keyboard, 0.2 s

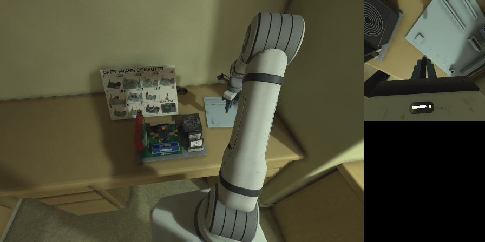R 250 621 615, 1 100 0, 67 0 74, 12. Camera 778, 0 77 64, 100 0 0

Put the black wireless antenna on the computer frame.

> a40 r2 s3 q15 x12
